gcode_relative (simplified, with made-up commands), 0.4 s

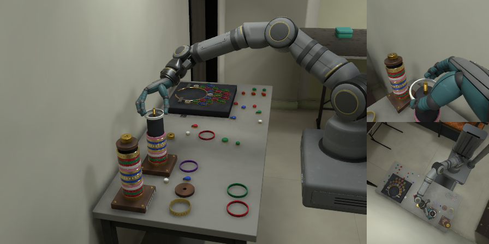R 609 27 201, -22 71 -67, 92 37 10, 53, tips 14 7 105, 17 70 106, 4 75 106. Base. Camera 262 980 709, 23 -85 -48, -97 -24 -4

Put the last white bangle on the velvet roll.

G91 G1 X0.6 Y0.1 Z-40.9 A0.0 B0.0 C0.0 S37.6
